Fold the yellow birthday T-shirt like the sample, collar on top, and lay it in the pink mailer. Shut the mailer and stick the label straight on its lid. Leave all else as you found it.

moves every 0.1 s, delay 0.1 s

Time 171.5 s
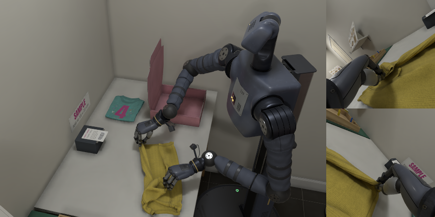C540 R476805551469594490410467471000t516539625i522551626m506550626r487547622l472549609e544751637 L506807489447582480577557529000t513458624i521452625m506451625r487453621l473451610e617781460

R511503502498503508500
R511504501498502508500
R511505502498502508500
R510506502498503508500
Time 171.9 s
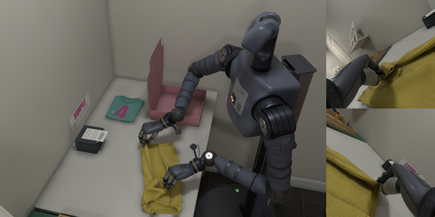C540 R480807552457590488414455476000t516539625i522551626m506550626r487547622l472549609e551755637 L506807489447582480577557529000t513458624i521452625m506451625r487453621l473451610e617781460

R509506502498502508500
R509506501498502507500
R508507501498502506500
R505505501499501504500
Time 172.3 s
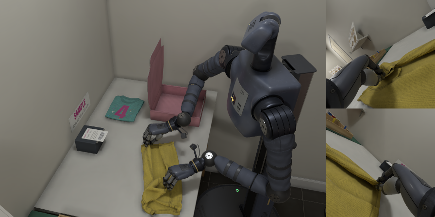C540 R484809553447584487419445480000t516539625i522551626m506550626r487547622l472549609e557759636 L506807489447582480577557529000t513458624i521452625m506451625r487453621l473451610e617781460

R503503500499501502500
hold
R500501500500500501500
hold
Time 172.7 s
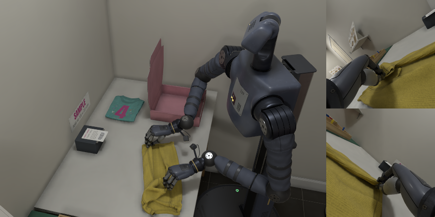C540 R485810553444582487420443482000t516539625i522551626m506550626r487547622l472549609e558760636 L506807489447582480577557529000t513458624i521452625m506451625r487453621l473451610e617781460

hold
hold
L501501500
R500500500 L503502500
R501502500 L505504500500501501500
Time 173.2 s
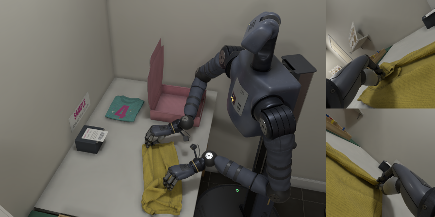C540 R485810553444582487420442482000t516539625i522551626m506550626r487547622l472549609e558760636 L507807490447582480577557529000t513458624i521452625m506451625r487453621l473451610e618781459

R501503500 L507505500
R502503500 L508505500500501500500
R502503500 L508505500500501500500
L505504500
